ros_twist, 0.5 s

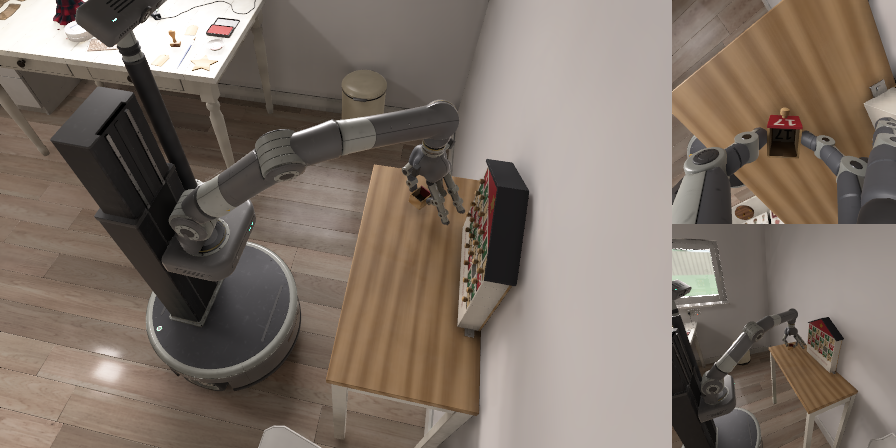R 676 234 70, 0 0 -100, 82 -57 0, 41, tips 0 -33 176, 30 118 163, 0 31 178, -30 113 166. Base. Camera 627 -616 1050, -14 56 -81, 97 24 -1

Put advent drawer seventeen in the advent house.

twist: {linear: {x: -0.004, y: 0.001, z: 0.002}, angular: {x: 0.00, y: 0.00, z: 1.55}}
gripper: {position: 0.026}
thumb: {thumb_x: 0.000, thumb_y: 0.000, thumb_z: 0.000}
index: {index_x: 0.000, index_y: 0.000, index_z: 0.000}
middle: {middle_x: 0.000, middle_y: 0.000, middle_z: 0.000}
ring: {ring_x: 0.000, ring_y: 0.000, ring_z: 0.000}
cmd_vel: {linear: {x: 0.000, y: 0.000}, angular: {z: 0.000}}
